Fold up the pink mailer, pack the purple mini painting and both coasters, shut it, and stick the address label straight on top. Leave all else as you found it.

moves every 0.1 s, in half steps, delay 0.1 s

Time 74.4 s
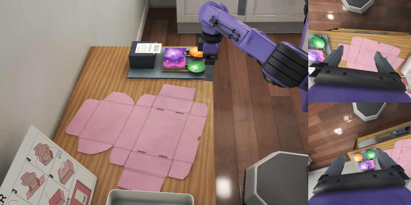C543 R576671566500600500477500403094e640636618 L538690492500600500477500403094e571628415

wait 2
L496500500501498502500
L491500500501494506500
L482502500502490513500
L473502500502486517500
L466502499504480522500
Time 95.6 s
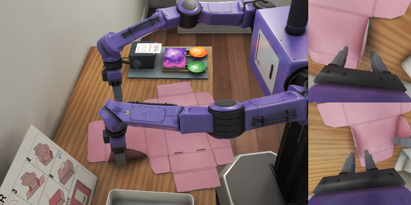C543 R452720494503596472510472405030e522666553 L455737438495600505511506401068e536667411

hold
L499500498498500501500
hold
R500500500
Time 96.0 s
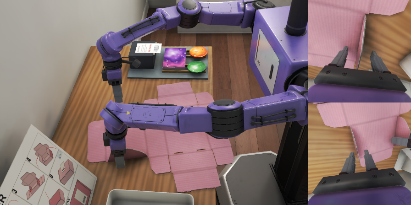C543 R452720494503596472510472405030e522666552 L454738437494600503511504401068e536667411

hold
R500500500500500500470 L500500500500500500460
L502500499500500500460
L500500500500500500460
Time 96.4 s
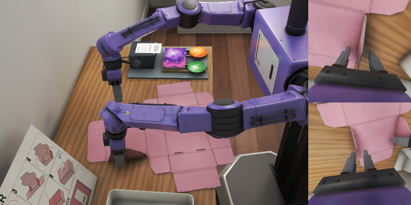C543 R452720494503596472510472405000e522666552 L454738437494600503511503401028e536667411

R500500500 L500500500500500500472
L500500500
hold
R496504515487500497500
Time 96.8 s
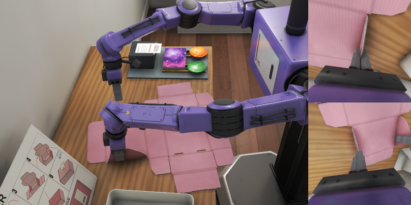C543 R452720494503596472510472405000e522666552 L454738437494600503511504401007e536667411

R489512546464500496500
R488528562440500492500 L503496501
R495548556427500492500 L504490503
R504566531421498490500e516602590 L504468504497500508500
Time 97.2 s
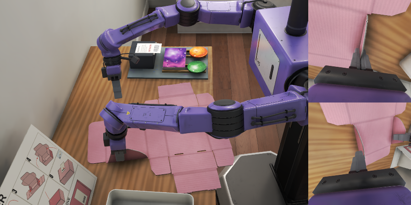C543 R450724501506585448509448415000e522672566 L455738438494600503511503401007e536666411

R515580504420498491500e521616559 L509440500496498520500
R518572491434500493500e520604530 L513414500496498533500e545428433
R513546491458502496500 L516398501496498540500e555422426
R513520482 L515412504496500536500
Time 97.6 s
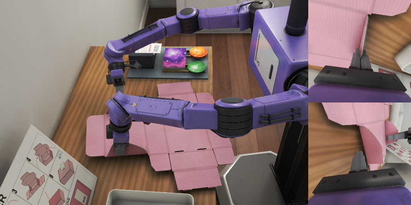C543 R453736501510560420507420441000e525688574 L456726438479598500512503401007e542656402

R518508460 L511444504498500523500
R525508438 L505476502
R530508425
R526504436 L499500498
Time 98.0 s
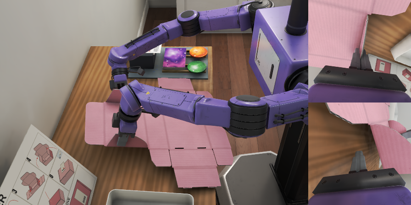C543 R456737493510558419507418443000e525689573 L457719438469595500511503401007e546652397

R518502460
hold
hold
hold
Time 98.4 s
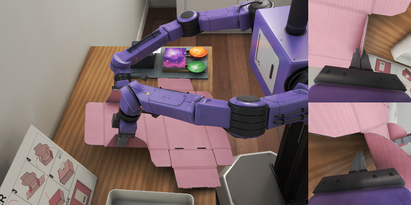C543 R458737488509558419507418443000e525689573 L457719438469595500511503401007e546652397

L500500500500500500510
L500500500500500500506
hold
hold
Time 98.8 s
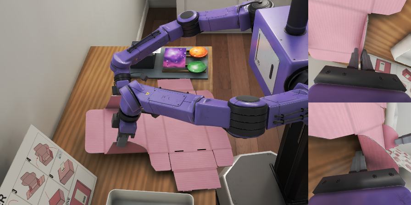C543 R458737488509558419507418443000e525689573 L457719438469595500511503401013e546652397

L504492500502500499500
L529458504516502496500
L557428507530506494500
R502498499 L595440511545508491500e573498410
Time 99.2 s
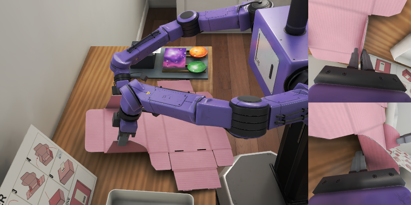C543 R458737488510558419507418443000e525689573 L461715438471595506511510401013e549650394

L623476513548508489500e587522396
L639516514552508488500
L645536517552508488500
L646546519552508488500
